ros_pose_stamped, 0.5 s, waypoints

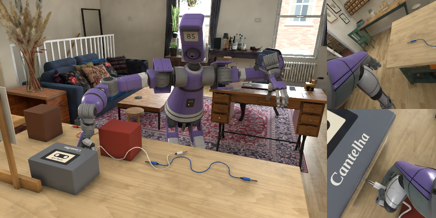R 484 -572 31, 45 44 -78, -40 -68 -62, 0, tips 18 36 105, 18 57 107, 6 45 63, -10 42 56. L 400 347 242, 0 0 -100, -100 0 0, 96, tips 15 12 123, 21 -106 124, 4 -106 125, -13 -107 122. Base. Camera 1551 -390 646, -93 13 -34, 14 99 0
right_pose: {position: {x: 0.4839, y: -0.5721, z: 0.0312}, orientation: {x: -0.902, y: 0.275, z: -0.160, w: 0.293}}
right_gripper: {position: 0.0002}
right_thumb: {thumb_x: 0.0183, thumb_y: 0.0357, thumb_z: 0.1055}
right_index: {index_x: 0.0185, index_y: 0.0573, index_z: 0.1075}
right_middle: {middle_x: 0.0063, middle_y: 0.0446, middle_z: 0.0631}
right_ring: {ring_x: -0.0100, ring_y: 0.0424, ring_z: 0.0558}
left_pose: {position: {x: 0.4003, y: 0.3468, z: 0.2423}, orientation: {x: 0.707, y: -0.707, z: 0.000, w: 0.000}}
left_gripper: {position: 0.0960}
left_thumb: {thumb_x: 0.0150, thumb_y: 0.0120, thumb_z: 0.1231}
left_index: {index_x: 0.0211, index_y: -0.1057, index_z: 0.1242}
left_middle: {middle_x: 0.0040, middle_y: -0.1062, middle_z: 0.1253}
left_ring: {ring_x: -0.0125, ring_y: -0.1069, ring_z: 0.1215}
base: {forward: 0.0000, left: 0.0000, turn_left: 0.000}

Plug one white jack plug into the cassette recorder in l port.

right_pose: {position: {x: 0.4882, y: -0.5746, z: 0.0305}, orientation: {x: -0.902, y: 0.275, z: -0.161, w: 0.293}}
right_gripper: {position: 0.0004}
right_thumb: {thumb_x: 0.0206, thumb_y: 0.0546, thumb_z: 0.0926}
right_index: {index_x: 0.0233, index_y: 0.0375, index_z: 0.0934}
right_ring: {ring_x: -0.0100, ring_y: 0.0425, ring_z: 0.0558}
left_pose: {position: {x: 0.4005, y: 0.3465, z: 0.2421}, orientation: {x: 0.707, y: -0.707, z: 0.000, w: 0.000}}
base: {forward: -0.0002, left: 0.0000, turn_left: 0.000}
